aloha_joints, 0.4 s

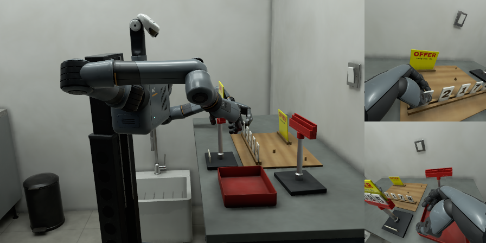R joints 70 118 -63 120 153 -56 8, 447 -274 1086, -32 64 -70, 94 31 -15, 40, tips 17 18 124, 26 75 125, 6 75 124, -15 75 121. L joints -21 36 25 120 -102 61 -157, 454 279 932, 19 -72 -67, -97 -26 0, 1, tips 17 -36 124, 24 -54 124, 6 -54 125, -13 -53 122. Torso joints 604. Base. Camera 640 -1351 1384, -28 92 -26, 96 28 -5
[-0.363, 0.635, 0.433, 2.097, -1.784, 1.065, -2.739, 0.01, 0.017, -0.036, 0.124, 0.024, -0.054, 0.124, 0.006, -0.054, 0.125, -0.013, -0.053, 0.122, 1.218, 2.058, -1.106, 2.088, 2.674, -0.984, 0.134, 0.42, 0.017, 0.018, 0.124, 0.026, 0.075, 0.125, 0.006, 0.075, 0.124, -0.015, 0.075, 0.121, 0.604, 0.000, 0.000, 0.000]

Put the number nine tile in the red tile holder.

[-0.336, 0.683, 0.477, 2.125, -1.763, 1.108, -2.665, 0.00, 0.019, -0.054, 0.117, 0.023, -0.046, 0.121, 0.006, -0.048, 0.122, -0.013, -0.049, 0.120, 1.218, 2.058, -1.106, 2.088, 2.674, -0.984, 0.134, 0.41, 0.017, 0.019, 0.123, 0.026, 0.074, 0.125, 0.006, 0.074, 0.124, -0.015, 0.075, 0.121, 0.604, 0.000, 0.000, 0.000]
